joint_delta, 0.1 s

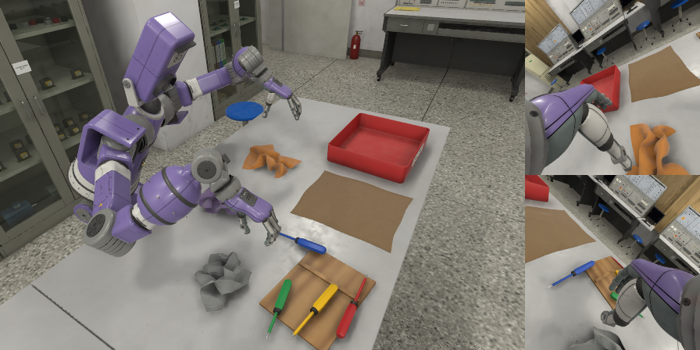R joints 96 67 -31 103 64 -91 30, 560 -380 934, 0 0 -100, 99 -13 0, 44, tips 15 18 124, 21 76 125, 4 79 125, -12 79 122. L joints 135 44 -68 110 71 -98 61, 551 139 1002, 0 0 -100, -100 0 0, 96, tips 15 12 123, 21 -106 124, 4 -106 125, -12 -107 122. Torso joints 260. Base. Camera 698 -965 1543, -16 79 -59, 98 17 -4

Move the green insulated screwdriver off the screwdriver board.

R515472489406470524448501t500496500i500503500m500500501r500500500 B500500500
